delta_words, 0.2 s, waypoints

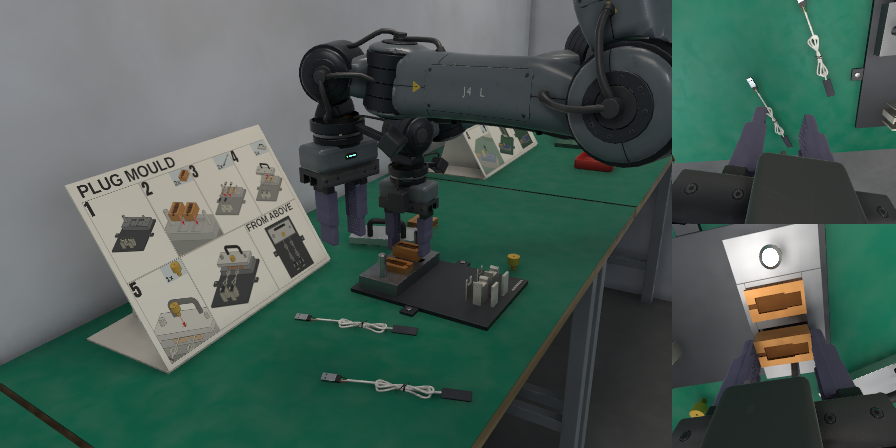R 108 429 973, 0 100 0, -81 0 59, 52. L -7 293 727, 0 100 1, 79 0 61, 35. Base. Camera 489, -2 36 93, 100 6 0

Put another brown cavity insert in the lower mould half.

R down 4 away 2 tipaway 0 close 14 L near 1 tipaway 0 B500500500
